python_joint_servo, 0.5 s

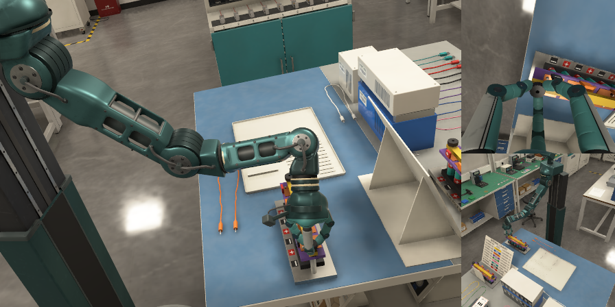R joints -4 39 57 -40 -98 -91, 586 -35 120, 0 1 -100, 1 100 1, 22, tips 0 -19 152, 15 9 152, -17 10 152. Torso joints 784. Base. Camera 644 -725 880, -23 79 -57, 97 16 -18
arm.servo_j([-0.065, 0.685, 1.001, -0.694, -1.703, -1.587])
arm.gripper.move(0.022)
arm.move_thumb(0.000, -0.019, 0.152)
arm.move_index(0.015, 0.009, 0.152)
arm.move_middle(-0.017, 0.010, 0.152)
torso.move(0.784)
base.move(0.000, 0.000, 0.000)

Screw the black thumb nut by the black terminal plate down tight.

arm.servo_j([-0.050, 0.843, 0.690, -0.626, -1.855, -1.151])
arm.gripper.move(0.025)
arm.move_thumb(0.000, -0.022, 0.152)
arm.move_index(0.017, 0.010, 0.152)
arm.move_middle(-0.019, 0.011, 0.153)
